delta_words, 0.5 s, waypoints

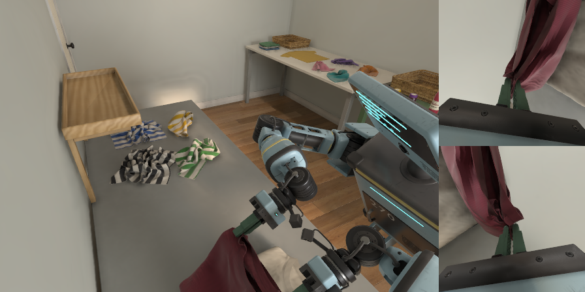R 54 576 444, -78 51 -36, -46 -86 -22, 6. L 134 574 257, -79 51 -34, 47 86 21, 7. Base. Camera 1611, 0 56 83, 100 0 0

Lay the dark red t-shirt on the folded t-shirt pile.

R right 50 down 50 away 20 tipaway 0 close 6 L right 50 down 50 away 20 tipleft 1 close 7 B500500500
